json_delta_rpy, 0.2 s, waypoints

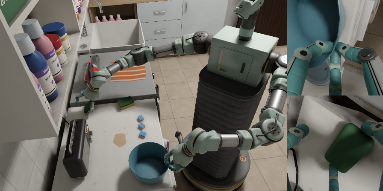R 603 -665 32, 32 -37 -87, -58 65 -49, 91, tips 0 -53 147, 48 24 146, -48 23 146. L 651 -11 81, 17 -42 -89, -97 9 -23, 1, tips 0 7 147, 9 -6 148, -7 -3 146. Camera 1115 270 976, -56 -50 -66, -63 78 -5

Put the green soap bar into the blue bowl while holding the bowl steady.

{"right": {"position": {"x": -0.3, "y": 0.2, "z": 1.3}, "rotation": {"roll": -0.1, "pitch": 0.0, "yaw": 0.1}, "grip": 0.54, "index": {"index_x": -12.4, "index_y": -2.9, "index_z": -0.7}, "middle": {"middle_x": 12.5, "middle_y": -2.9, "middle_z": -0.8}}, "left": {"position": {"x": -0.4, "y": -0.3, "z": 1.2}, "rotation": {"roll": -0.1, "pitch": 0.1, "yaw": 0.1}, "grip": 0.00, "thumb": {"thumb_x": 0.0, "thumb_y": -7.2, "thumb_z": -3.6}, "index": {"index_x": -13.0, "index_y": 8.1, "index_z": -8.0}, "middle": {"middle_x": 9.5, "middle_y": 4.6, "middle_z": -5.5}}}
